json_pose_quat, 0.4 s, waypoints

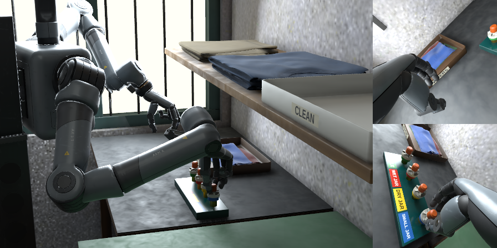R 354 -387 83, -1 -1 -100, 90 43 -1, 27, tips 17 25 124, 26 69 125, 6 69 125, -13 40 67. L 431 36 131, -1 0 -100, -88 47 1, 40, tips 17 -18 123, 26 -75 124, 6 -74 124, -13 -40 66. Base. Camera -443 -1588 633, 49 83 -26, 86 -51 -1
{"right": {"position": [0.354, -0.387, 0.083], "rotation": [0.002, -0.534, -0.845, 0.006], "gripper": 0.027, "thumb": [0.017, 0.025, 0.124], "index": [0.026, 0.069, 0.125], "middle": [0.006, 0.069, 0.125], "ring": [-0.013, 0.040, 0.067]}, "left": {"position": [0.431, 0.036, 0.131], "rotation": [0.005, 0.516, -0.856, -0.002], "gripper": 0.040, "thumb": [0.017, -0.018, 0.123], "index": [0.026, -0.075, 0.124], "middle": [0.006, -0.074, 0.124], "ring": [-0.013, -0.040, 0.066]}, "base": [0.000, 0.000, 0.000]}

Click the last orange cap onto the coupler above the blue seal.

{"right": {"rotation": [-0.001, -0.535, -0.845, 0.006], "gripper": 0.017, "thumb": [0.017, 0.030, 0.124], "index": [0.026, 0.064, 0.125], "middle": [0.006, 0.062, 0.125]}, "left": {"rotation": [0.005, 0.513, -0.859, -0.003], "thumb": [0.017, -0.019, 0.123], "index": [0.027, -0.075, 0.124], "middle": [0.006, -0.075, 0.125], "ring": [-0.013, -0.041, 0.066]}}
